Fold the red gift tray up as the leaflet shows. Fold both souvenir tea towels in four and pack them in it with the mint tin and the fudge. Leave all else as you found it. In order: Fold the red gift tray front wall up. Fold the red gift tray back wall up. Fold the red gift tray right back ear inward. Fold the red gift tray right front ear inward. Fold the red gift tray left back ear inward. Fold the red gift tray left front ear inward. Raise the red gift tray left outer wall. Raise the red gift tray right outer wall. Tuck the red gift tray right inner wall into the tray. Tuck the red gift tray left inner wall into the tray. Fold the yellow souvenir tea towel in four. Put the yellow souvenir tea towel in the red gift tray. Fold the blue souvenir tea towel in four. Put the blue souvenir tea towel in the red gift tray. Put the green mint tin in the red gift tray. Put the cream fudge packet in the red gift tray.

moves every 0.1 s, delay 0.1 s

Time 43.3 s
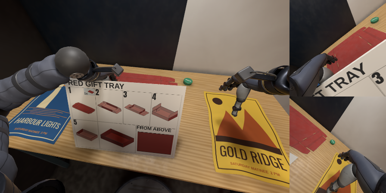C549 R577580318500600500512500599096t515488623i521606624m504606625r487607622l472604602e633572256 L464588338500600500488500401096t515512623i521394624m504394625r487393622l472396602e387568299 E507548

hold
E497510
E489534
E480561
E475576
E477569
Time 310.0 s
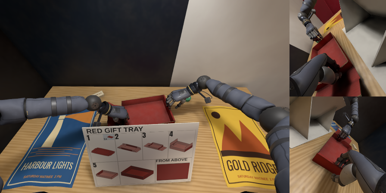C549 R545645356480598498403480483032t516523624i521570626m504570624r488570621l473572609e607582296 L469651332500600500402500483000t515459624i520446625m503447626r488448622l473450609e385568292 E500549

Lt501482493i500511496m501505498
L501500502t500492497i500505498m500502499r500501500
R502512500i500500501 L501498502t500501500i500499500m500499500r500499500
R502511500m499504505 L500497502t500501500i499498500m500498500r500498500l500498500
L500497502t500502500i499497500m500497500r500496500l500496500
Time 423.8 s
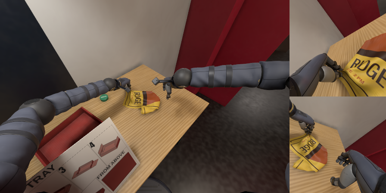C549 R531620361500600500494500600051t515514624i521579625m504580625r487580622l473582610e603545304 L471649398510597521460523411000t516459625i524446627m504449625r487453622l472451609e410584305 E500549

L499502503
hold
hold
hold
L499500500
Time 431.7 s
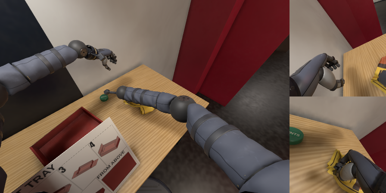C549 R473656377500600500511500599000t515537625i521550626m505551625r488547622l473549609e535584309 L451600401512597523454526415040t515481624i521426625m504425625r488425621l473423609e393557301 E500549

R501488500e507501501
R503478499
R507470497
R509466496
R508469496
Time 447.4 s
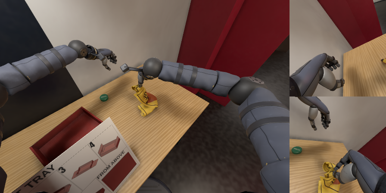C549 R497605367484599507490492599000t515533624i517548624m506546563r490543555l478542550e585564313 L451600401512597523454526415040t515481624i521426625m504425625r488425621l473423609e393557301 E500549

R520477493501493496500
R520476493501494496500
R517476493502495496500
R513477494502496496500
R510477494502496497500t501517495
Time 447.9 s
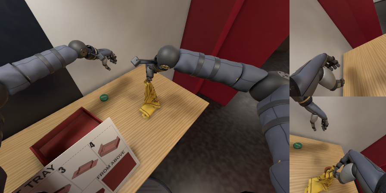C549 R506593363490599508479490597000t515533624i517548624m506546563r490543555l478542550e593559310 L451600401512597523454526415040t515481624i521426625m504425625r488425621l473423609e393557301 E500549

R510477495503497497500
R510477494503497497500
R510478495503497497500
R506487496502498498500e505490497
hold
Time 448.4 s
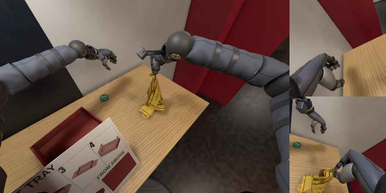C549 R512581360495599513473486595000t515533624i517548625m506546563r490543555l478542550e598552308 L451600401512597523454526415040t515481624i521426625m504425625r488425621l473423609e393557301 E500549

R500500500
hold
hold
hold
hold
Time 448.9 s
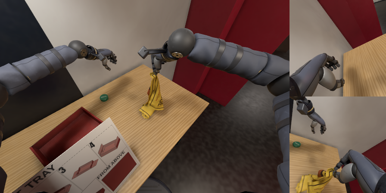C549 R513580360496599514472486595000t515533624i517548625m506546563r490543555l478542550e598551308 L451600401512597523454526415040t515481624i521426625m504425625r488425621l473423609e393557301 E500549

hold
hold
hold
hold
hold
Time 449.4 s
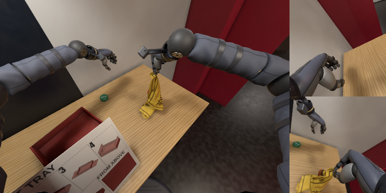C549 R513580360496599514472486595000t515533624i517548625m506546563r490543555l478542550e598551308 L451600401512597523454526415040t515481624i521426625m504425625r488425621l473423609e393557301 E500549

hold
hold
hold
hold
hold
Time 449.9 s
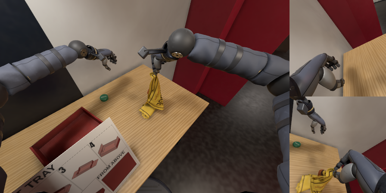C549 R513580360496599514472486595000t515533624i517548625m506546563r490543555l478542550e598551308 L451600401512597523454526415040t515481624i521426625m504425625r488425621l473423609e393557301 E500549

hold
hold
hold
hold
hold
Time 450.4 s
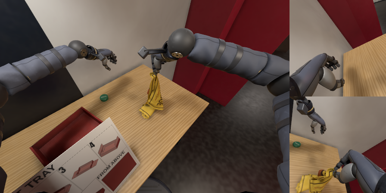C549 R513580360496599514472486595000t515533624i517548625m506546563r490543555l478542550e598551308 L451600401512597523454526415040t515481624i521426625m504425625r488425621l473423609e393557301 E500549

hold
hold
hold
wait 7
R490498503500501500500 L489501486499499500500
R480497507500503500500 L477502472498498501500
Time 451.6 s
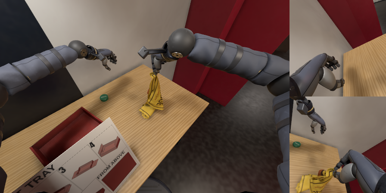C549 R512580360496599514472486595000t515533624i517548625m506546563r490543555l478542550e598551308 L451600400512597523454526415040t515481624i521426625m504425625r488425621l473423609e393557301 E500549

R474496508500503500500 L470503466497497501500
R474496508500503500500 L470503466497497501500
R476496508500503500500 L473503467497498501500
R478496509500504500500 L475502467497498501500e477495470
R478497509501504500500 L474502467497497501500e478494468
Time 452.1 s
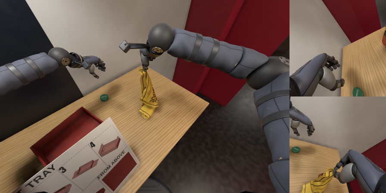C549 R500578365497599513478487597000t515533624i517548625m506546563r490543555l478542550e586550314 L436602382509598519458521412040t515481624i521426625m504425625r488425621l473423609e379556286 E500549

R477499508501503500500e474496507 L474503468497497502500
R476502508501503500500e475496506 L480503475497497501500
R477503509502503500500 L488503483498497501500
R479504510502503500500 L493505487498497501500
R479504510502503501500 L494504487498497501500
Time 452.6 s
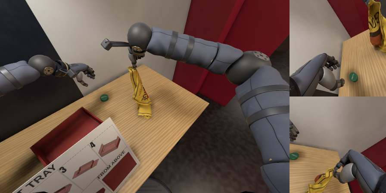C549 R487579370498599515484485597000t515533624i517548625m506546563r490543555l478542550e572548318 L425604369506599516463517408040t515481624i521426625m504425625r488425621l473423609e371554273 E500549

R478503510502503501500 L493503487498497500500
R479502508501503500500 L493503487499498500500
R487501505501502500500 L496502491499499500500
hold
hold
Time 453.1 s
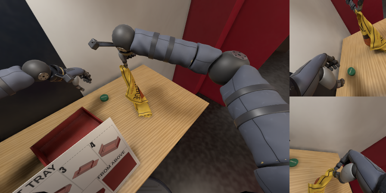C549 R478580374498598517489483598000t515533624i517548625m506546563r490543555l478542550e560549319 L422605363505599513467514407040t515481624i521426625m504425625r488425621l473423609e368554267 E500549

hold
hold
R499500499 L499500500
R498500499
hold
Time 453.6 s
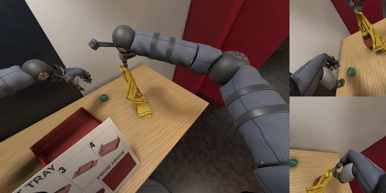C549 R478581374498598518488482598000t515533624i517548625m506546563r490543555l478542550e559549319 L422605363505599513467514407040t515481624i521426625m504425625r488425621l473423609e368554267 E500549

hold
hold
hold
hold
hold
hold
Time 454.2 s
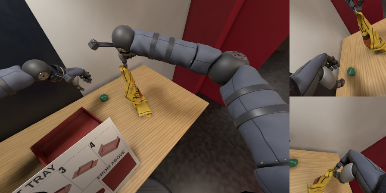C549 R478581374498598517489482598000t515533624i517548625m506546563r490543555l478542550e559549319 L422605363505599513467514407040t515481624i521426625m504425625r488425621l473423609e368554267 E500549

hold
hold
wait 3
R500509502500501500500 L502503500499499501500
R500519504500502500500 L504506500498498501500
R499524505e499510500 L506508501498498501500
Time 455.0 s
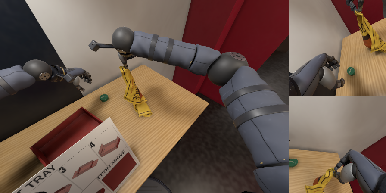C549 R478583375498598517490483598000t515533624i517548625m506546563r490543555l478542550e559550319 L423606363504599512468513406040t515481624i521426625m504425625r488425621l473423609e368554268 E500549

R499523505500501500500e498508500 L506508501498499501500
R500523505500502500500 L506508500498499501500
R502523506 L506507500498498500500
R509522511 L509507501498498500500
R517523517 L513507503498498501500
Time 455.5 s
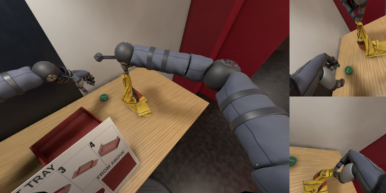C549 R478595378499598517492483598000t515533624i517548625m506546563r490543555l478542550e558555319 L426610363503600508470509405040t515481624i521426625m504425625r488425621l473423609e370555271 E500549

R522523520 L515507504
R523523519 L515507504499499501500
R522522519 L513508503498498500500
R521522519e511507498 L513508502
R524521520 L516508503498499500500
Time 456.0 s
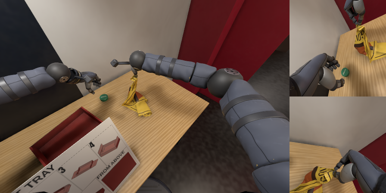C549 R489608388499598517492483598000t515533624i517548625m506546563r490543555l478542550e564562318 L433614365502600505473505404040t515481624i521426625m504425625r488425621l473423609e373557278 E500549

R527520521500499500500 L519507503498499501500
R529520521 L520507504498498501500
R529518521500499500500 L519507504498498501500
R528518521501498500500 L519507503498498501500e512500516
R526517520 L517507503
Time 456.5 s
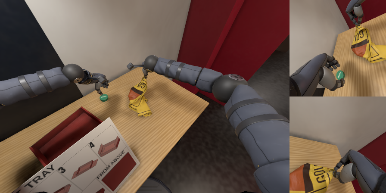C549 R504619400498599517490483598000t515533624i517548625m506546563r490543555l478542550e569567317 L443618367500600501476501403040t515481624i521426625m504425625r488425621l473423609e378559285 E500549

R516511511 L511504502499500500500
R505503504
R500499500500500500500
hold
hold
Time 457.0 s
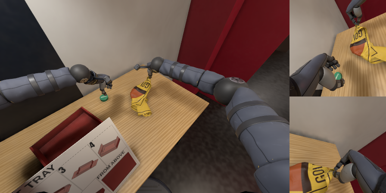C549 R509623404498598517489482598000t515533624i517548625m506546563r490543555l478542550e571569316 L447620367500600500476500403040t515481624i521426625m504425625r488425621l473423609e382559290 E500549

hold
hold
L501500500
R501499500
hold
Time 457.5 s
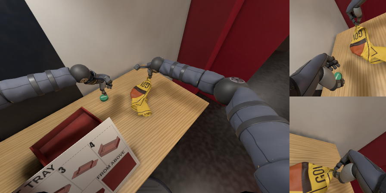C549 R510623404498598517489482598000t515533624i517548625m506546563r490543555l478542550e572569316 L447620367500600500476500403040t515481624i521426625m504425625r488425621l473423609e382559290 E500549

hold
hold
R500500500
R499497498
R497483491
R496468485501500500500e512483501
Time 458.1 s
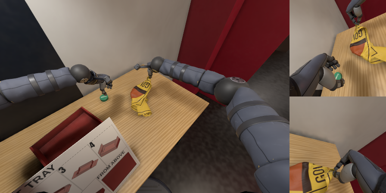C549 R509621403498598517489483598000t515533624i517548625m506546563r490543555l478542550e572569316 L447620367500600500476500403040t515481624i521426625m504425625r488425621l473423609e382559290 E500549

R495462481t502518494i504481491e514480500
R495462480501500500500t502522492i504478489e512480500
R494462481t502525490i505475486
R494463482501500500500t503528488i506472484 L500500500
R494463482t503532486i506469481
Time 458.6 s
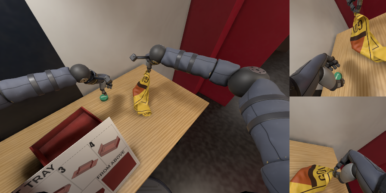C549 R507601394498598520489480597000t515533624i517548624m506546563r490543555l478542550e578559316 L447620367500600500476500403040t515481624i521426625m504425625r488425621l473423609e382559290 E500549

R496462482501500500500t502524491i504476488m500500499
R498461483503499501500t501516494i503483492
R501460484505499501500e512482496
R503460485505499501500e513480495
R503460485505499501500e511481495
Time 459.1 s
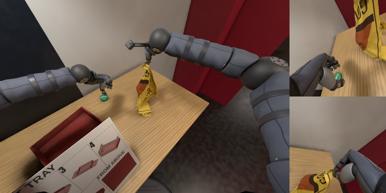C549 R506578384496596527488473596000t516532624i518547624m506546562r490543555l478542550e584549314 L447620367500600500476500403040t515481624i521426625m504425625r488425621l473423609e382559290 E500549

R503461485505499500500e509482495
R502460485506499500500e508482495
R502459485506498501500e509482494
R503460486505498501500
R503463489505499501500
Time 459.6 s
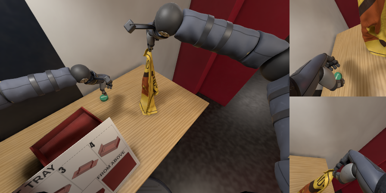C549 R507558377494593536486464592000t516532624i518547624m506546562r490543555l478542550e588540312 L447620367500600500476500403040t515481624i521426625m504425625r488425621l473423609e382559290 E500549

R503465494506499501500
R504466496506499501500
R504466496506499501500
R503466496506499501500e502485495
R503466496506499501500e502483494
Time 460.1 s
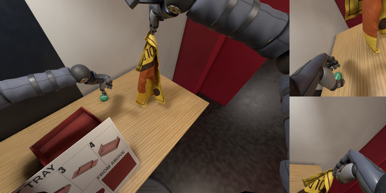C549 R509539374492589546485454587000t516532624i518547624m506546562r490543555l478542550e591534309 L447620367500600500476500403040t515481624i521426625m504425625r488425621l473423609e382559290 E500549

R504466496506499501500
R504466496506499501500m500500501
R504466496506500501500
R504469496505500501500
R502481497
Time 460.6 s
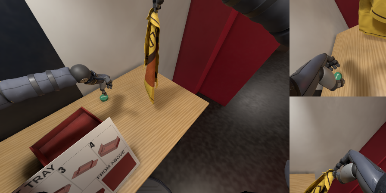C549 R510521372490583555486444582000t516532624i518547624m506546563r490543555l478542550e592526306 L447620367500600500476500403040t515481624i521426625m504425625r488425621l473423609e382559290 E500549

hold
hold
hold
hold
hold
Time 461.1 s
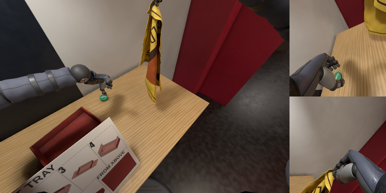C549 R511518372490582556485443581000t516532624i518547624m506546563r490543555l478542550e592525306 L447620367500600500476500403040t515481624i521426625m504425625r488425621l473423609e382559290 E500549

hold
hold
hold
hold
hold
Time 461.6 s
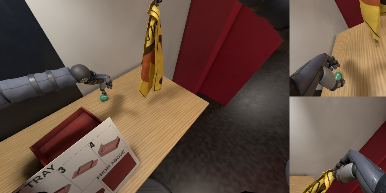C549 R511518372490582556485443581000t516532624i518547624m506546563r490543555l478542550e592525306 L447620367500600500476500403040t515481624i521426625m504425625r488425621l473423609e382559290 E500549

R500499500
hold
hold
hold
hold
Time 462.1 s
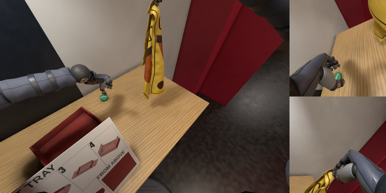C549 R511518372490582556485443581000t516532624i518547624m506546563r490543555l478542550e591525306 L447620367500600500476500403040t515481624i521426625m504425625r488425621l473423609e382559290 E500549

hold
hold
hold
hold
hold
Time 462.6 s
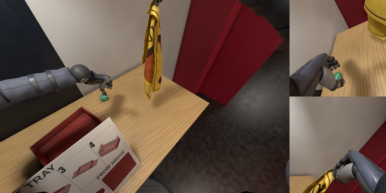C549 R511518372490582556485443581000t516532624i518547624m506546563r490543555l478542550e591525306 L447620367500600500476500403040t515481624i521426625m504425625r488425621l473423609e382559290 E500549

hold
hold
hold
hold
hold
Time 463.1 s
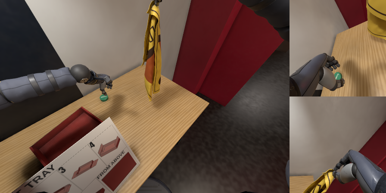C549 R511518372490582556485443581000t516532624i518547624m506546563r490543555l478542550e591525306 L447620367500600500476500403040t515481624i521426625m504425625r488425621l473423609e382559290 E500549

hold
hold
hold
hold
hold
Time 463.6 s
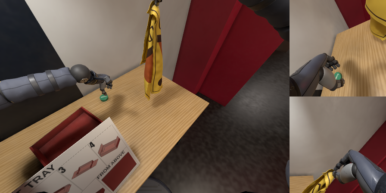C549 R511518372490582556485443581000t516532624i518547624m506546563r490543555l478542550e591525306 L447620367500600500476500403040t515481624i521426625m504425625r488425621l473423609e382559290 E500549

hold
hold
hold
hold
hold
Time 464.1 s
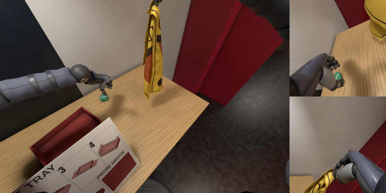C549 R511518372490582556485443581000t516532624i518547624m506546563r490543555l478542550e591525306 L447620367500600500476500403040t515481624i521426625m504425625r488425621l473423609e382559290 E500549

hold
hold
hold
hold
hold
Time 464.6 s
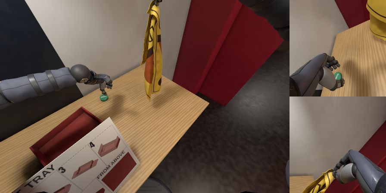C549 R511518372490582556485443581000t516532624i518547624m506546563r490543555l478542550e591525306 L447620367500600500476500403040t515481624i521426625m504425625r488425621l473423609e382559290 E500549

hold
hold
hold
hold
hold
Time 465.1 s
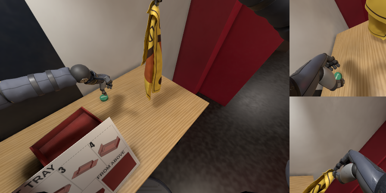C549 R511518372490582556485443581000t516532624i518547624m506546563r490543555l478542550e591525306 L447620367500600500476500403040t515481624i521426625m504425625r488425621l473423609e382559290 E500549

hold
hold
hold
hold
hold
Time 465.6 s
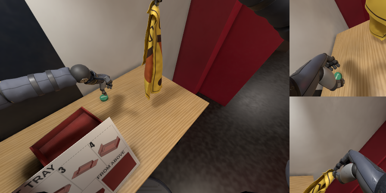C549 R511518372490582556485443581000t516532624i518547624m506546563r490543555l478542550e591525306 L447620367500600500476500403040t515481624i521426625m504425625r488425621l473423609e382559290 E500549

hold
hold
hold
hold
hold
hold
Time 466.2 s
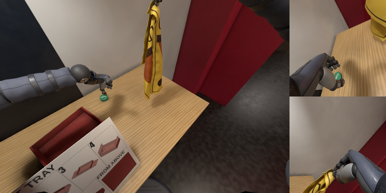C549 R511518372490582556485443581000t516532624i518547624m506546563r490543555l478542550e591525306 L447620367500600500476500403040t515481624i521426625m504425625r488425621l473423609e382559290 E500549

hold
hold
hold
hold
hold
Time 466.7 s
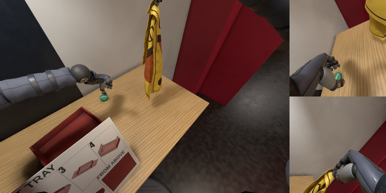C549 R511518372490582556485443581000t516532624i518547624m506546563r490543555l478542550e591525306 L447620367500600500476500403040t515481624i521426625m504425625r488425621l473423609e382559290 E500549

hold
hold
hold
hold
hold
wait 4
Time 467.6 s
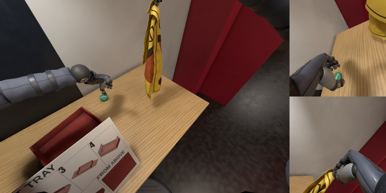C549 R511518372490582556485443581000t516532624i518547624m506546563r490543555l478542550e591525306 L447620367500600500476500403040t515481624i521426625m504425625r488425621l473423609e382559290 E500549

hold
hold
hold
hold
hold
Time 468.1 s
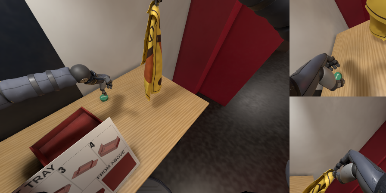C549 R511518372490582556485443581000t516532624i518547624m506546563r490543555l478542550e591525306 L447620367500600500476500403040t515481624i521426625m504425625r488425621l473423609e382559290 E500549

hold
hold
hold
hold
hold
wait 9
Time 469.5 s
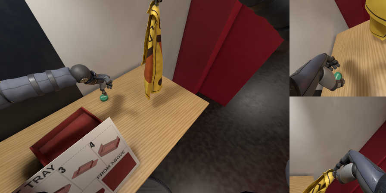C549 R511518372490582556485443581000t516532624i518547624m506546563r490543555l478542550e591525306 L447620367500600500476500403040t515481624i521426625m504425625r488425621l473423609e382559290 E500549

hold
hold
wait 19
L503489499500495495500t500495500i500504500m500504500r500504500l500504500
L505478499500491490500r500505500l500505500
L506474498499490489500i500504500m500504500
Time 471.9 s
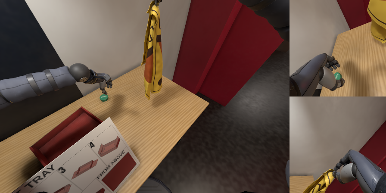C549 R511518372490582556485443581000t516532624i518547624m506546563r490543555l478542550e591525306 L448616367507600500483501401034t515478624i521428625m504428625r488428621l473426609e381558288 E500549

L507475498499490489500t500497499i500501500m500501500
L507475498499490488500t500489497i500505499m500502499
L506475498500490488500t500497499i500501500m500501500
L506475498500490488500t500492498i500505499m500502499e496494495
L507475498499490488500t500506502i500498501m500500501e497492497
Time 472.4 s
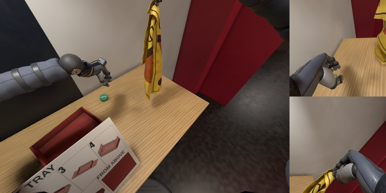C549 R511518372490582556485443581000t516532624i518547624m506546563r490543555l478542550e591525306 L453602366529596503502502400024t515470623i521432625m504431625r488430621l473428609e379557286 E500549

L507475498499490488500
L507476498500490489500
L511476499502490489500
L515479498503490489500
L518481498504491489500
